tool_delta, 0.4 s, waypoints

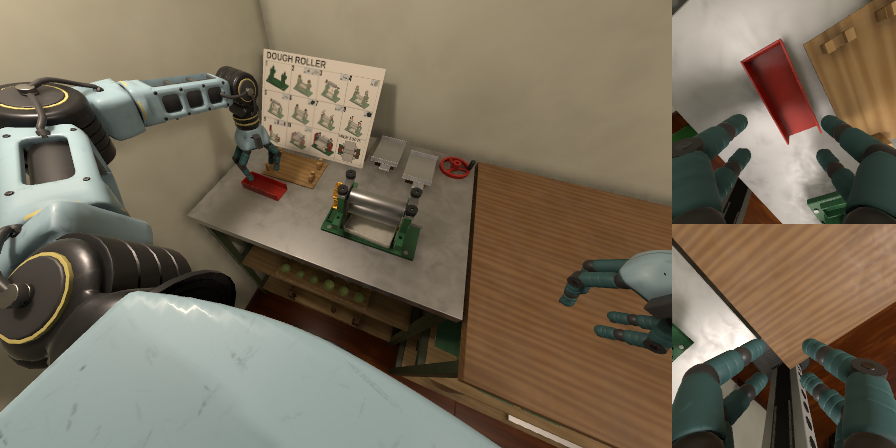R 385 347 81, 0 100 0, 52 0 -86, 32, tips 19 -24 131, 19 24 131, -19 24 131, -19 -25 131. L -223 461 507, -3 100 -8, 79 7 61, 66, tips 18 41 131, 19 -41 131, -19 -41 131, -19 41 131. Base. Head 29 56. Camera 561, 0 83 56, 100 0 0

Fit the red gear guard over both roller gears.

R500500500500500500501t500499500i500500500m500501500r500499499 L591464543491504447500t500500500i500500500m500500500r500500500 B500500500 E500500
